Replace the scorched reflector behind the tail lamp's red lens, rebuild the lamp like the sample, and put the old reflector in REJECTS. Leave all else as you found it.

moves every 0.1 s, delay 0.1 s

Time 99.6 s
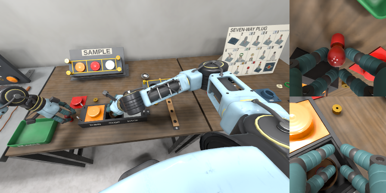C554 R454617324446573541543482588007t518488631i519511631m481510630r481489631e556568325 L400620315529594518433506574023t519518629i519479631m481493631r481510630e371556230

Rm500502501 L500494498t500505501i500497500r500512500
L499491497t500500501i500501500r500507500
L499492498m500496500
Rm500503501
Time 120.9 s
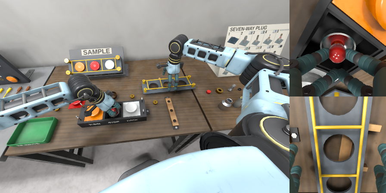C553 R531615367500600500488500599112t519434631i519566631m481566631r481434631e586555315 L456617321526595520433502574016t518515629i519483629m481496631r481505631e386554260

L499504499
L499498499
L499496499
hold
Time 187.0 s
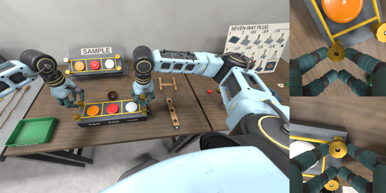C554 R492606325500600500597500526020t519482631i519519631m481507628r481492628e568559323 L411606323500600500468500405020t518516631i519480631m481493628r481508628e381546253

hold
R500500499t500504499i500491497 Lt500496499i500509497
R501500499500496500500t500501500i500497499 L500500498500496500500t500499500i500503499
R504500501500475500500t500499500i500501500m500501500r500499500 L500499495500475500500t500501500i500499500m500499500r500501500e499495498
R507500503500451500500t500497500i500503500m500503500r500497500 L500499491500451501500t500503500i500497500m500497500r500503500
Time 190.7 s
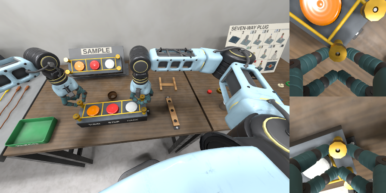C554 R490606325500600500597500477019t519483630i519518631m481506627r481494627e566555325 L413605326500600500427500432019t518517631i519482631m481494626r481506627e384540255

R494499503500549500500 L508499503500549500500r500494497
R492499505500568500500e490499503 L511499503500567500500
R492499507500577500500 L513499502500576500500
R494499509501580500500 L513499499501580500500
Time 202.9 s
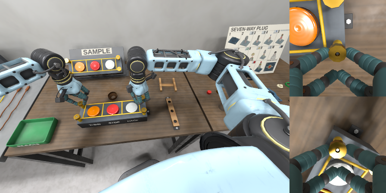C554 R487607328500600499537500407019t518482631i519518631m481505627r481493627e563557325 L417607327500600500402500520019t519517631i519482631m481494627r481506627e385543257

R501499511500581500500e498499501 L511499491500581500500
R504499511500581500500 L509499489500581500500
R507499510500581500500 L507499487500581500500e497504497
R509499508500582500500 L504499486500581500500e495501494
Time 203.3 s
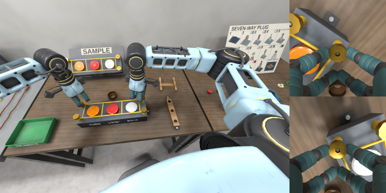C554 R487606331500600500461500408019t518482631i519518631m481505627r481493627e563556325 L420606325500600500445500583019t519518631i519482631m481494627r481506627e385543257

R511499506500582500500 L501499486501582500500e494501493
R512499503500581500500 L498499486500582500500e493501491
R513499501500581500500 L495499487500581500500e493502491
R513499498500581500500 L492500488500581500500e494502492
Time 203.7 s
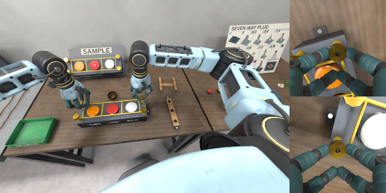C554 R490606334500600500401500484019t518483631i519518631m481505627r481493627e567556324 L420606320500600500541500591019t519517631i519482631m481494627r481506627e382543253

R513499495500582500500 L490500490500581500500
R511499492500582500500 L489499493500582500500
R510499490500581500500 L488499496500582500500
R507499488499581500500 L487499499500582500500
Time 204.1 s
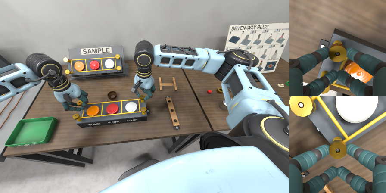C554 R494606333500600500426500568019t518483630i519518631m481505627r481493627e570557323 L417606318500600500597500525019t519517631i519482631m481494627r481506627e380544251

R505499487499581500500 L487499501500581500500
R502499487499582500500e501502499 L489499504500581500500e500501500
R500500486500582500500e499501500 L490500506500581500500e502500503
R496499487500582500500e497502501 L492500509500582500500
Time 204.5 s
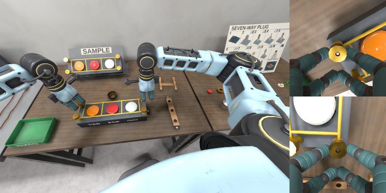C554 R495606330500600500496500600019t518483630i519518631m481505627r481493627e571558322 L414606318500600500586500449019t519517631i519482631m481494627r481506627e379545250

R495499489500573500500t501510497i499485494m500495498r500505498e495501502 L494499509500574500500t500491497i500515494m500506497r500494497
R498499495500531500500t500503499i500495498m500498499r500502499e497501501 L498499504500532500500t500497499i500505498m500502499r500498499
R502499501500483500500t500499500i500501500m500501500r500499500e500499500 L502499496501484500500t500501500i500499500m500499500r500501500
R504499507500446500500t500497500i500503500m500503500r500497500 L505499491501446500500t500503500i500497500m500497500r500503500
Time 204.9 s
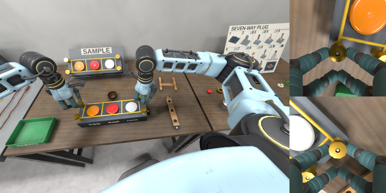C554 R494606327500600500564500577021t518482631i519519631m481506627r481493627e571559323 L412606321500600500528500404021t519518631i519481631m481493627r481506627e380545251

R504499510500429500500t500495500i500505500m500505500r500495500 L507499490500428500500t500505500i500495500m500495500r500505500
R502500511500422500500t500493500i500506500m500513502r500489502 L509500491500421500500t500507500i500493500m500488502r500513502
R500500512500420500500t500496500i500503500m500514503r500488503 L511500493500419500500t500504500i500495500m500487503r500514503
R497500511500419500500m500512503r500489503e496497502 L512500495500419500500t500501500i500499500m500489503r500512503
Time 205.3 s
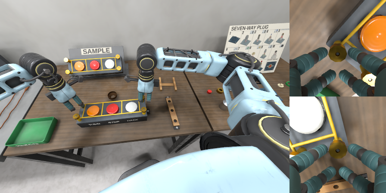C554 R495606330500600500495500600033t518475631i519524631m481514628r481486628e571558323 L414606318500600500586500450033t519525631i519475631m481486628r481514629e379545250

R494499510500419500500r500493502e494496503 L513499498500419500500m500493502
R492499508500418500500m500504501r500495501e492495504 L513499501500419500500m500496501r500504501
R490500506500418500500r500497501 L512499503500419500500e506496508
R488499504500418500500m500502501 L511500506500418500500m500498500e507496509
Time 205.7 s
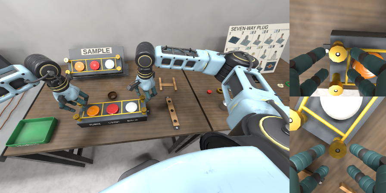C554 R494607334500600500419501558034t518475631i519525631m481523630r481477630e569557324 L418606318500600500593500536033t519525631i519475631m481477631r481523631e381545252

R488499501500419500500 L509500508500418500500
R488499498500419501500 L507500510500418500500
R488499496501419501500 L504499511500419500500
R489500493501419501500 L501499511500419500500
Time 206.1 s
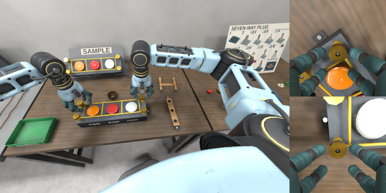C554 R490606334500600499404500472034t518475631i519525631m481525631r481476631e565557325 L420606321500600500529500596033t519525631i519475631m481476631r481524631e383543255

R491500490501419500500e490496503 L498499511500419500500
R493500488500418500500 L496499510500419500500
R495499487500418500500 L493499510500419501500e506495506
R499499486500419500500 L491499508500419501500
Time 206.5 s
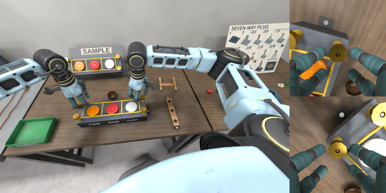C554 R487606332500600500452500412034t518475631i519525631m481525631r481476631e563556325 L420606324500600500453501589033t519525631i519475631m481475631r481524631e385543257

R501499486500419500500m500499500 L489499506500418501500
R504499487500419500500t501504499i500494498m500493498r500506498 L488500502500418500500t500496499i500506499m500506499r500494499
R507500488500419500500t501504500i500495500m500495500r500505500e506496499 L488500499500419500500t500495500i500504500m500504500r500495500
R509499490500419500500t500510500m500495500 L488499496500419500500i500504500m500506500
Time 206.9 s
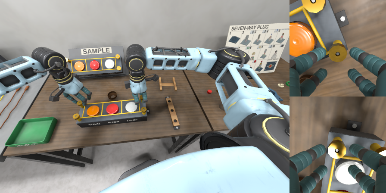C554 R487606328500600500549500413029t519477630i519522630m481522631r481478630e564556325 L416606327500600500400500507029t519523631i519478631m481478631r481522631e385542257

R510499492500423500500t500503501i500497501m500496501r500503501 L489499495500423500500t500496501i500504501r500496501
R508499494500443500500t500499500i500496500m500496500r500504500 L492499495500443500500t500496500i500504500m500504500r500496500
Ri500495500m500496500r500505500 Lt500495500i500505500m500504500r500496500
Rt500504499i500497499m500497499r500503499 Lt500497498i500505498m500503499r500496498
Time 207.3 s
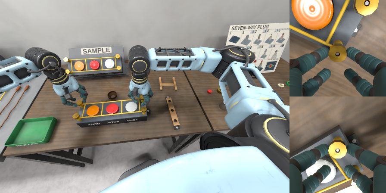C554 R489606325500600500594500466023t519480631i519519631m481517631r481481631e566554325 L413606326500600500420500440022t519519631i519480631m481482631r481518631e384541256

R501500499t500510497i500490496m500490496r500509496 Lt500492497i500512496m500509497r500490496
Rt500513496i500483493m500485493r500514494 Lt500488495i500519492m500515493r500484493
Lt500487495i500520491m500515493r500485493
R500500500500504500500t500512497i500482493 L501499499500504500500t500486495m500511495
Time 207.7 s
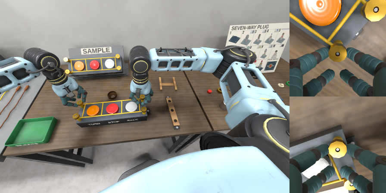C554 R490606325500600500597500477020t519482630i519518631m481506627r481492627e566554325 L413606326500600500427500431020t519518631i519482631m481493627r481506627e384541255

R497500501500524500500t500512496r500506498 L504499501500524500500i500520492m500508497r500493497
R494499503500548500500i500482493m500494498 L507499503500548500500e505499506
R492500505500567500500t500512495i500480492m500493497r500507497 L511499503501567500500
R492500507500576500500 L513499502501576500500
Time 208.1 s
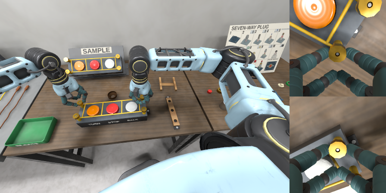C554 R489606326500600500586500449019t519482631i519518631m481506627r481493627e565555325 L414606326500600500410500456019t519517630i519482631m481494627r481506627e385541256

R494500509500579500500 L514499499501579500500
R496499511501580500500t500512496e495502501 L513499497500580500500
R499499512501581500500e496500501 L513499494500581500500
R502499512500581500500e500501500 L511499491500581500500
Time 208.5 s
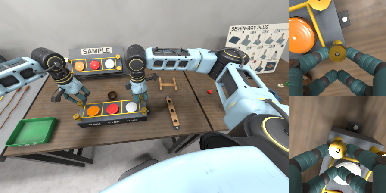C554 R486607329500600500517500401019t518482630i519518631m481505627r481493627e563556325 L418607326500600500408500540019t519517630i519482631m481494627r481506627e385543257

R504500511500581500500e501500500 L509499489500581500500
R507499510500581500500 L507499487500581500500
R509499508500581500500 L504499486501581500500
R511499506500581500500 L501499486501581500500
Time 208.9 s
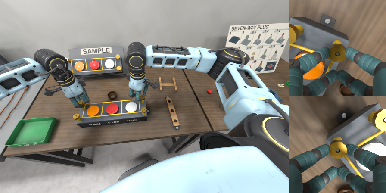C554 R488606333500600500434500425019t518483630i519518631m481505627r481493627e564556325 L421606323500600500474500597019t519517631i519482631m481494627r481506627e384543256

R512500503500580500500 L498499486500581500500e493501491
R513500501500580500500 L495499487500580500500e494499492
R513499498500580500500 L493499488500581500500
R513499495500581500500 L490499490500581500500
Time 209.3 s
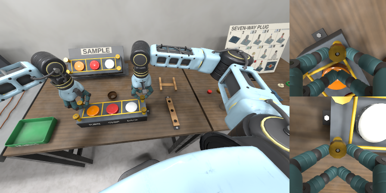C554 R491606334500600500400500504019t518482630i519518631m481505627r481493627e567557324 L420606319500600500559500581019t519517630i519482631m481494627r481506627e381544253

R511499492500581500500e511502496 L489499493500581500500
R510500490500581500500e507499497 L488499495500580500500
R508500489500581500500 L487499498501580500500
R505499487499581500500 L487499501501581500500
